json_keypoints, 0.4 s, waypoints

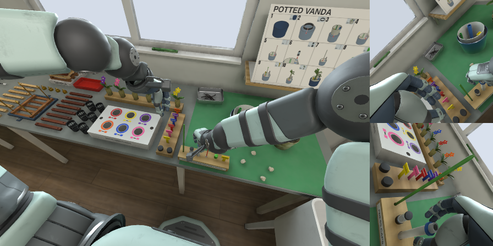R 437 40 917, 1 -3 -100, 86 51 -1, 34, tips 12 16 104, 20 63 105, 5 63 105, -8 34 55. L 410 162 1119, -20 -16 -97, -98 2 20, 14, tips 13 -26 104, 20 -52 106, 6 -53 105, -8 -34 56. Base. Head 15 51. Camera 127 21 1445, 60 16 -78, 25 -97 0
{"right": {"points": [436.1, 43.9, 1036.7, 413.5, 26.3, 917.1, 460.1, 53.9, 916.5], "thumb": [12.5, 16.0, 104.1], "index": [20.1, 62.8, 105.2], "middle": [5.4, 62.8, 105.3], "ring": [-8.3, 33.9, 55.1]}, "left": {"points": [434.8, 180.9, 1234.7, 393.7, 162.2, 1122.3, 427.0, 161.7, 1115.3], "thumb": [12.6, -25.6, 104.4], "index": [20.3, -52.1, 105.8], "middle": [5.5, -52.5, 105.1], "ring": [-8.1, -33.9, 55.5]}, "base": [0.0, 0.0, 0.000], "head": [0.255, 0.895]}

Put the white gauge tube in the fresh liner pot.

{"right": {"points": [436.2, 44.6, 1036.1, 419.4, 30.6, 916.4, 454.2, 51.1, 915.9], "thumb": [12.6, 22.7, 104.2], "index": [20.1, 54.7, 105.2], "middle": [5.4, 54.3, 105.3], "ring": [-8.3, 34.0, 55.1]}, "left": {"points": [434.9, 180.9, 1234.7, 393.9, 162.3, 1122.2, 427.1, 161.8, 1115.3], "thumb": [12.6, -25.8, 104.7], "middle": [5.5, -52.0, 105.4], "ring": [-8.1, -34.1, 54.8]}}
